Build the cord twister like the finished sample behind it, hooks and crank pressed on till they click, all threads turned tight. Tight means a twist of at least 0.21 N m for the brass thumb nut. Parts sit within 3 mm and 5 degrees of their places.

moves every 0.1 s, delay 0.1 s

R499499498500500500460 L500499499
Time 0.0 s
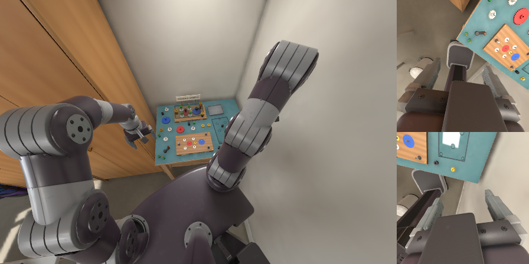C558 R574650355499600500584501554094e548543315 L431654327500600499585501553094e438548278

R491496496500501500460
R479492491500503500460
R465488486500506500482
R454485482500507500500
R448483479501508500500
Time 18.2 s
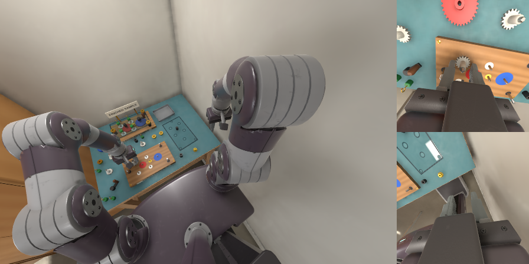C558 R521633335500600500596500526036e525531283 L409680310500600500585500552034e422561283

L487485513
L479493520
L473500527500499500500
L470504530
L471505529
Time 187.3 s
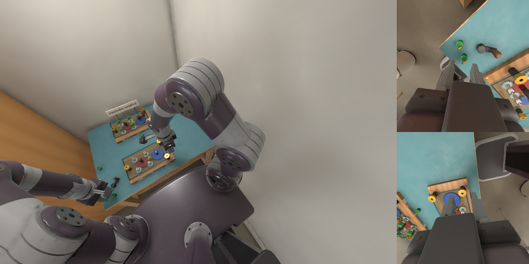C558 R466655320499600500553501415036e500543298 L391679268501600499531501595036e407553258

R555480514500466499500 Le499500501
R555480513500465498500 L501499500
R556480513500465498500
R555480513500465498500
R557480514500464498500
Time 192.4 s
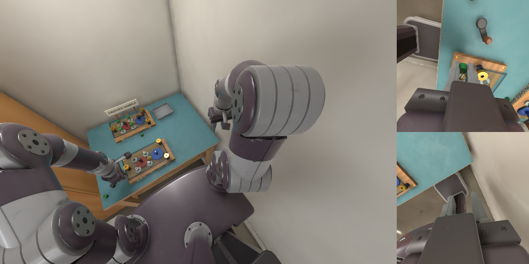C558 R523632335500600500597500525036e525533280 L408675289500600499437500578018e421552270

L520497522501469499500
L517497518501475499500
L511498512501483499500
L505499506
L501500501500498500500
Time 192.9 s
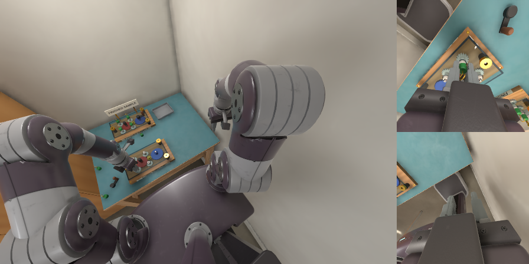C558 R523632335500600500597500525036e525533280 L417673299500600500408500540018e427552274

hold
hold
hold
L500500500
L500502500
L500504500
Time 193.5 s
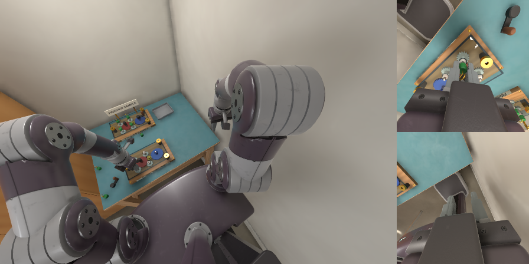C558 R523632335500600499597500525036e525533280 L417673300500600500407500538018e428552274

L500505500
L500505500
L500505499
L500503499
L500501499
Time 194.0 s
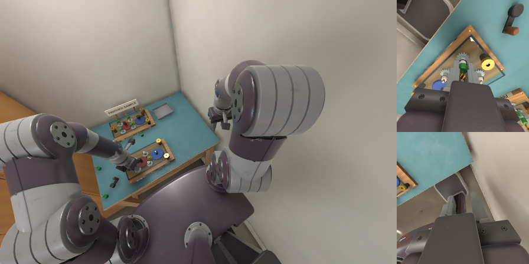C558 R523632335500600499597500525036e525533280 L417676300500600500407500538018e427554276

L500500499
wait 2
L500503499
L500507499
L500510499
L500513499
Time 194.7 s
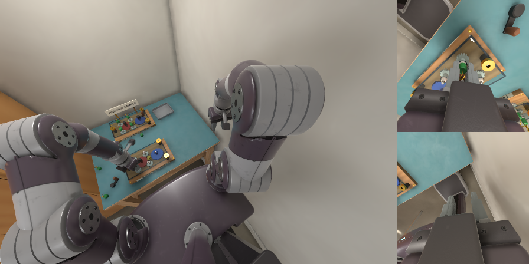C558 R523632335500600500597500525036e524533281 L417677300500600500407500538018e426555277

hold
hold
L500504499
L500499499
L500498499
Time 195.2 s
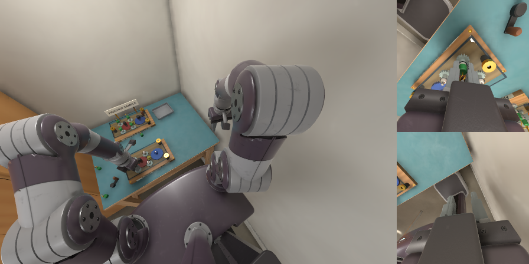C558 R523632335500600500597500525036e524533281 L417678300500600500408500538018e426556278

hold
hold
hold
L500499499500501500520
hold
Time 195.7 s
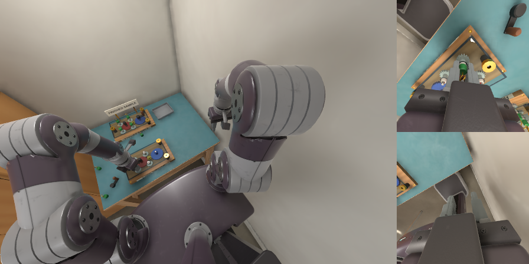C558 R523632335500600500597500525036e525533280 L417678300500600500407500538018e427555277

L500499500500500500500
hold
hold
L500497499
L500494499
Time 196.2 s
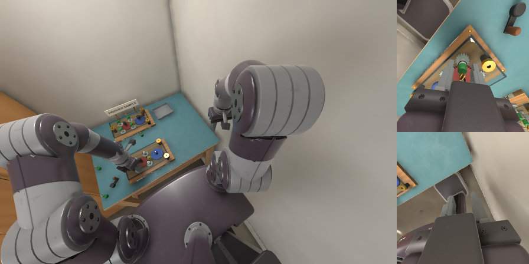C558 R523632335500600499597500525036e525533280 L417677300500600500408500538038e427555277

L499485499
L499474498
L495471496
L489476492500499500500
L478488486500497500500
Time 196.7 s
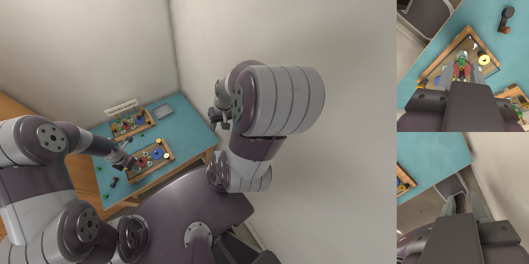C558 R523632335500600499597500525036e525533280 L416668299500600500408500538038e428549271

L468501480500496500500
L461511475500496500500
L456516472500496500500
L456518473499496501500
L459518474499495501500
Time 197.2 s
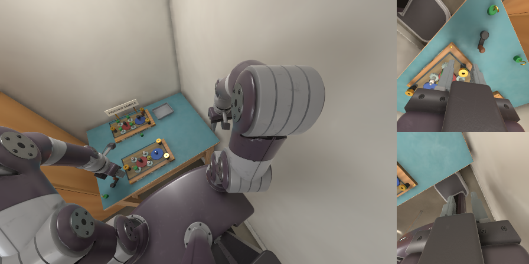C558 R523632335500600499597500525036e525533280 L400669289501600501405501533038e418549265

L468517479
L479515486500498501500
L489511492
hold
hold
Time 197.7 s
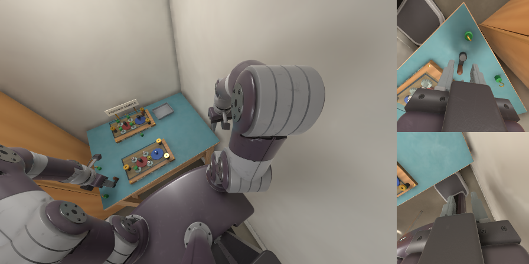C558 R523632335500600500597500525036e525533280 L386677280501600500404501528038e407555263

hold
L501501500
L501509499500502500500
L501518498500503500500
L501524498500504500500
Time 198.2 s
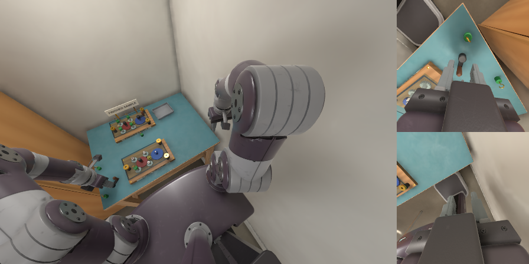C558 R523632335500600500597500525036e525533280 L386679280500600500404500529038e405557264

L501525499500503501500
L501520500
L501514500
L500507499500500500500
hold
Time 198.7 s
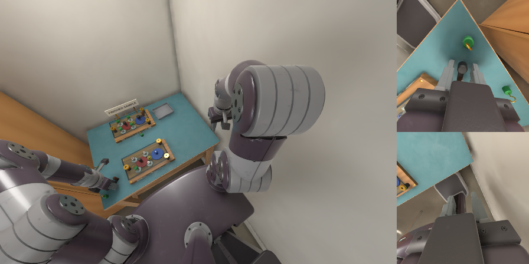C558 R523632335500600500597500525036e525533280 L386690280500600500405500533038e401565268

hold
hold
L501499500500500500462
hold
hold
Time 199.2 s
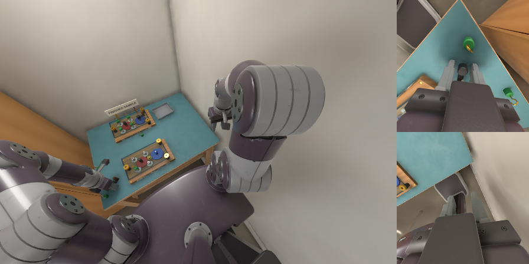C558 R523632335500600500597500525036e525533280 L386691280500600500405500533022e400566268

hold
L500493500
L501481500
L505470503500501500500
L511464508500503500500
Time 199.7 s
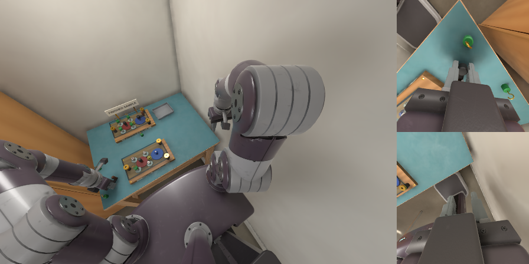C558 R523632335500600499597500525036e525533280 L386686280500600500405500533021e402563267

L519464515500507500500
L528468522500510499500
L535472528500513499500
L538476530500514499500
L540480531500514499500
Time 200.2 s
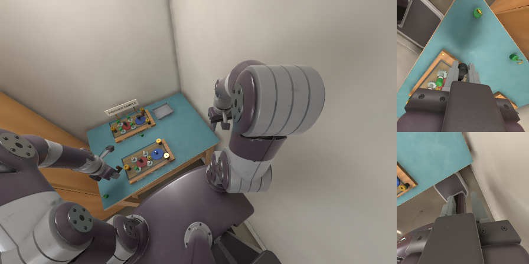C558 R523632335500600500597500525036e525533280 L398669290499600500412499547021e417551266

L541485532500515499500
L542492534501515499500
L542500534501515498500
L542508534501516498500
L542513533500515499500
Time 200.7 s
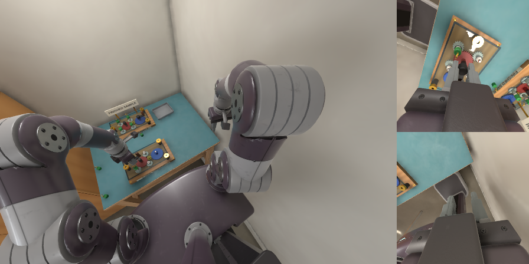C558 R523632335500600500597500525036e525533280 L419665308499600500427500569021e430548272

L539515531500514499500
L536515529501513499500
L530513523501511499500
L522509516501508499500
L513506510
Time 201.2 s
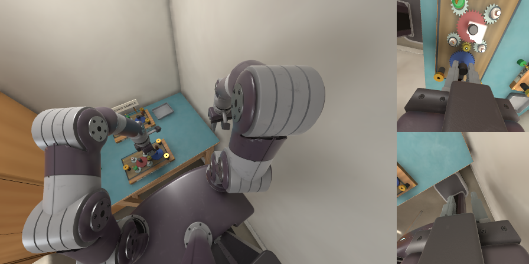C558 R523632335500600500597500525036e525533280 L436672322499600499444500583021e440556283

hold
hold
L500499499
hold
L500500499500501500500
L500502499500502500500
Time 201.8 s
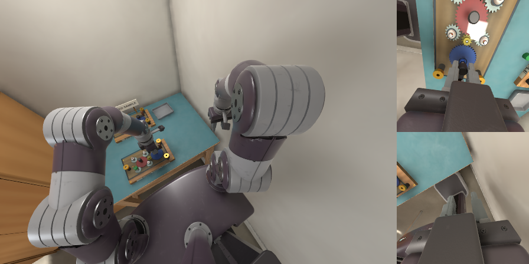C558 R523632335500600499597500525036e525533280 L439673324500600500446500584021e441558286

L500504499500502500500
L500505499
L499505499
L499505499
L500504499
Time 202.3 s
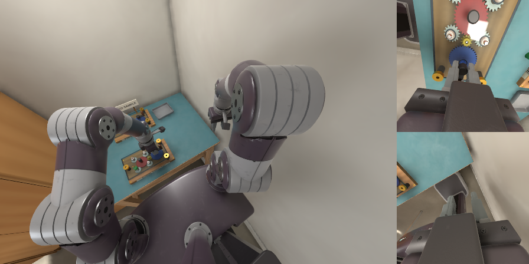C558 R523632335500600499597500525036e525533280 L439675324500600500448500585021e441559287

hold
hold
hold
L500503499
L500507499
L500509499
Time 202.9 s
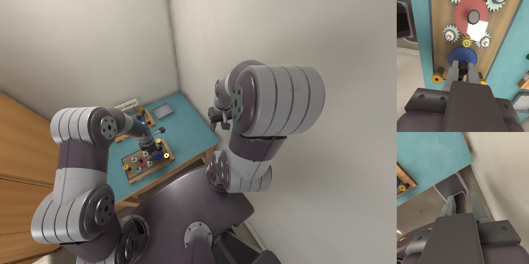C558 R523632335500600499597500525036e525533280 L439677324500600500448500585021e441560288

L500512499
L500512499
hold
L500505499
L500500499
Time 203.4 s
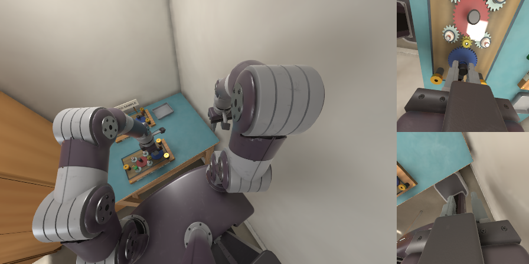C558 R523632335500600500597500525036e524533281 L438678325500600500448500585021e441561289

L500499499
hold
hold
L500499499500500500515
hold
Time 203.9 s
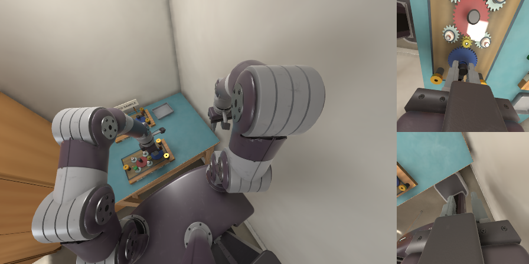C558 R523632335500600500597500525036e525533280 L438677324500600500448500585021e441561288

hold
hold
L500499499
L500496499
L500492500501501500500
L498485502501503500500
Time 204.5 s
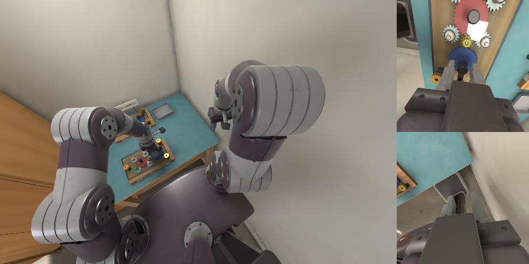C558 R523632335500600499597500525036e525533280 L439676324500600500448500585036e441560287

L494480505500506500500
L487483511500516500500
L481491519500526500500
L477498523500532500500
L476502525500534501500
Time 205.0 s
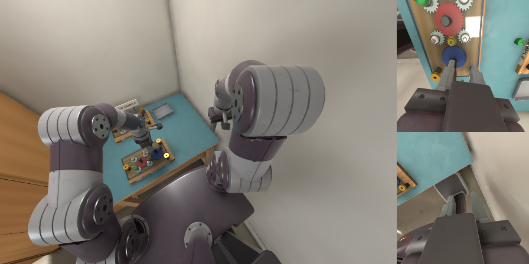C558 R523632335500600500597500525036e525533280 L433670330500600500474500596036e439558286

L476504524500535501500
L476505524500535500500
L475505525501535500500
L475506525501535500500
L476506525501535501500
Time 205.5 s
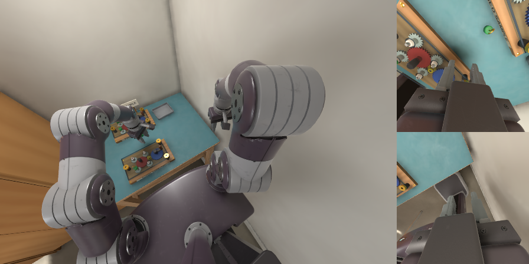C558 R523632335500600500597500525036e525533280 L420672343501600500535500594036e432566293

L477507523501533501500
L481507518501526501500
L486507513501518500500
L493504507501510500500
hold
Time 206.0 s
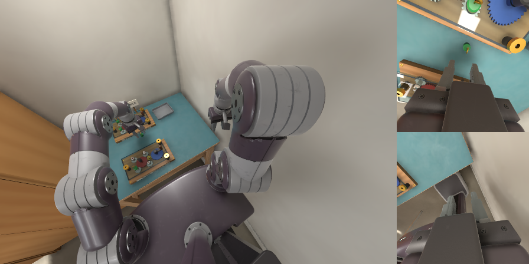C558 R523632335500600500597500525036e525533280 L410676353501600500573500568036e426577299

hold
hold
hold
B501500500
B507499501
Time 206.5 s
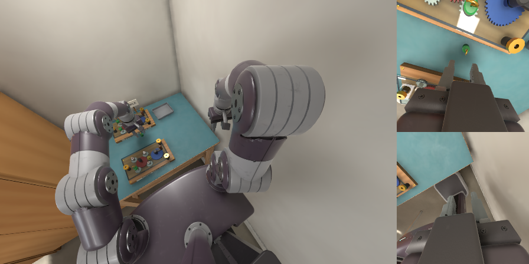C558 R523632335500600499597500525036e525533280 L410676353500600500574500567036e426578300

B517498502
B522498503
B515499502
hold
hold
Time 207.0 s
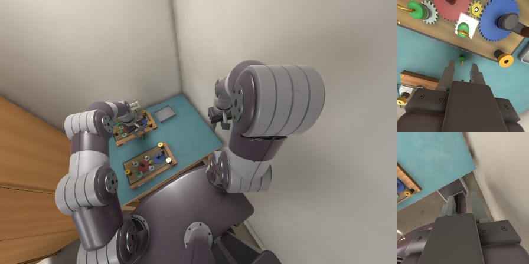C559 R524633334500600499597500525036e526533277 L411677352501600499574500567036e427578297

L503495494
hold
hold
hold
hold
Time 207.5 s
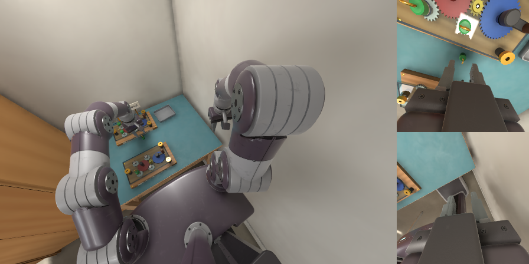C558 R523632335500600499597500525036e525533280 L410677353500600500574500567036e426578300

hold
L501508498
L500519499
L500526499
L500526499
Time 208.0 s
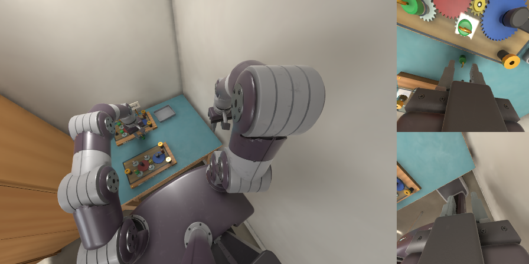C558 R523632335500600500597500525036e525533280 L410682353500600500574500567036e425580301

L500521499
L500514499
L500508498
L500502499
hold
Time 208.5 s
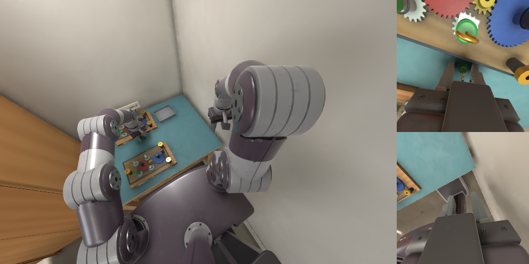C558 R523632335500600499597500525036e525533280 L410690353500600500574500567036e425587303

hold
L500499499500500500464
hold
hold
hold
L500492499
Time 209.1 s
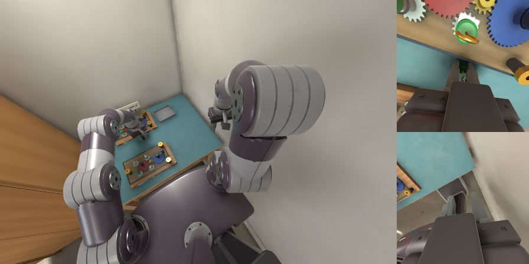C558 R523632335500600499597500525036e525533280 L410690353500600500574500567018e425587303

L500479498
L502470493500506500500
L506469485500517500500
L509475479500526500500
L510483475500532500500
